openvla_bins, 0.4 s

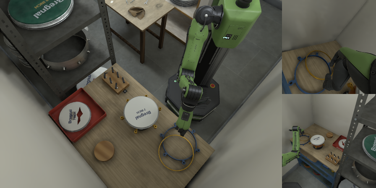R 216 174 1008, 0 45 89, -32 84 -43, 15, tips 17 26 107, 17 68 108, 7 44 74, -10 40 66. Base. Camera 1116, 0 -46 -89

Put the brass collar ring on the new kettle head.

128 143 146 128 128 127 28 128 131 128 128 126 128 128 128 128 128 128 128 128 128 128
